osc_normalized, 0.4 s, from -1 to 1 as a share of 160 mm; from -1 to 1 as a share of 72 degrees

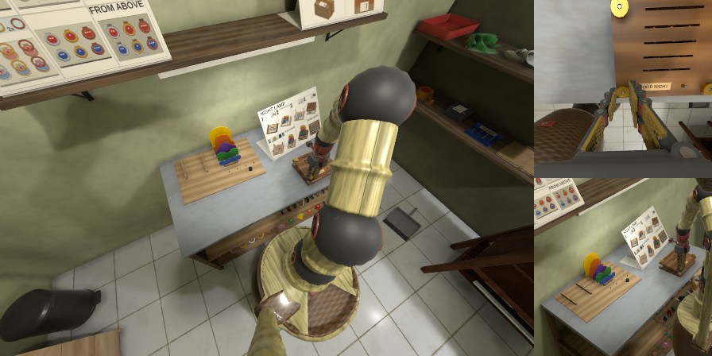R 372 -302 81, 0 0 -100, 1 -100 0, 24. Base. Camera 35 155 873, 47 -26 -85, -49 -87 0

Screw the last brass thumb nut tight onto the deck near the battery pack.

[0.000, 0.000, 0.000, 0.009, 0.000, -0.173, 0.99, 0.000, 0.000, 0.000]
